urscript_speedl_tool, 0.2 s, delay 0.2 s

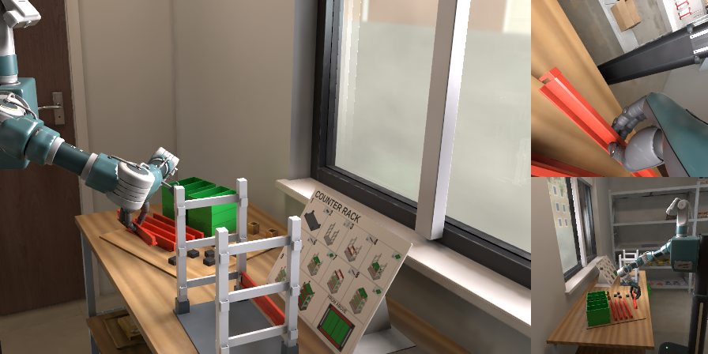R -390 691 1685, -10 93 36, -79 14 -59, 5, tips 15 37 124, 24 57 125, 7 57 125, -10 41 56, -22 41 51. Base. Camera 776, 1 30 95, 100 -2 0

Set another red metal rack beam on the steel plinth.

speedl(in_tool([0.142, 0.131, -0.099, 0.36, 0.08, 0.99]), a=5)
rq_move(255)
set_thumb([0.000, 0.000, 0.000])
set_index([0.000, 0.000, 0.000])
set_middle([0.000, 0.000, 0.000])
set_ring([0.000, 0.000, 0.000])
set_little([0.000, 0.000, 0.000])
set_base([0.000, 0.000, 0.00])
